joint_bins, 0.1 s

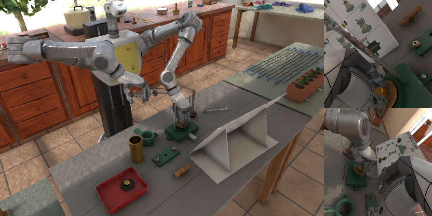R joints 113 82 -95 114 123 -51 -10, 595 -227 265, 0 1 -100, 52 86 0, 34, tips 14 25 134, 26 75 135, 6 76 135, -11 44 71. L joints 115 31 -119 109 62 -55 112, 657 -16 73, 0 9 -100, -100 2 0, 14, tips 16 -32 134, 26 -60 135, 7 -64 135, -11 -47 61. Torso joints 595. Base. Camera 1269 -652 765, -63 53 -57, 65 76 -3

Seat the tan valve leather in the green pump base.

128 128 128 128 128 128 128 83 128 128 128 128 128 128 128 128 128 128 128 128 128 128 128 127 128 128 128 1 128 128 128 128 128 128 128 128 128 128 128 128 128 128 128 128
